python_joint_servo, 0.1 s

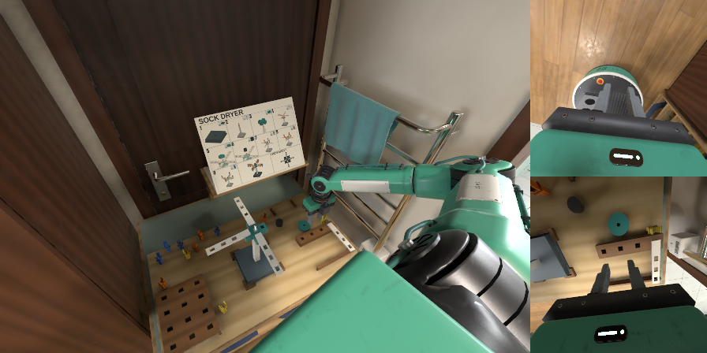R joints 21 76 -50 96 72 -64 29, 444 -546 943, 1 0 -100, -18 -98 -1, 33. L joints -50 -3 27 98 -157 53 -123, 4 401 704, 0 0 -100, 100 3 0, 30. Torso joints 860. Base. Head -38 42. Camera 117 -54 1658, 59 -46 -66, -61 -79 0
right.servo_j([0.362, 1.322, -0.867, 1.680, 1.254, -1.111, 0.514])
right.gripper.move(0.033)
left.servo_j([-0.875, -0.061, 0.467, 1.717, -2.740, 0.927, -2.147])
left.gripper.move(0.030)
torso.move(0.860)
base.move(0.000, 0.000, 0.000)
head.move(-0.656, 0.725)

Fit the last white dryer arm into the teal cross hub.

right.servo_j([0.286, 1.362, -0.876, 1.575, 1.328, -0.990, 0.385])
head.move(-0.655, 0.726)
